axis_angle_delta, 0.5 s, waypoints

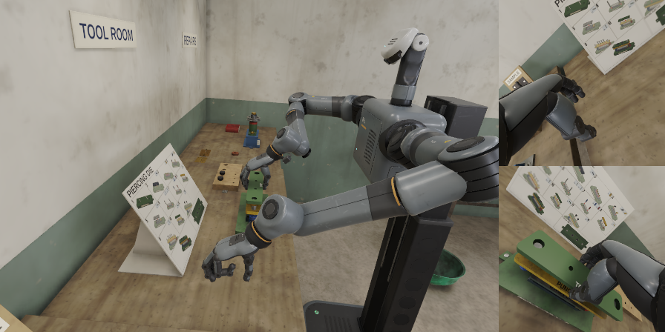R 495 -25 143, 0 -8 -100, 100 4 -1, 49, tips 17 13 124, 26 79 125, 6 79 125, -15 79 121. L 521 421 112, 0 0 -100, -100 -4 0, 65, tips 17 -6 123, 27 -87 125, 6 -87 125, -13 -40 66. Base. Camera 452 976 633, 7 -92 -38, -99 -10 6

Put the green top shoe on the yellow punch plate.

right position: -0.1 0.0 -0.8; gripper: 3.4; thumb: 0.5 4.8 -1.7; index: -0.2 -2.8 -0.7; middle: 0.0 -1.6 -0.5; ring: 0.1 -0.7 -0.1
left position: -0.1 0.0 0.1; rotation: 0.03 -1.00 -0.08 0.1; thumb: 0.0 0.0 0.0; index: 0.0 0.0 0.0; middle: 0.0 -0.1 -0.1; ring: 0.0 0.0 0.0
base: 0.0 0.0 0.0
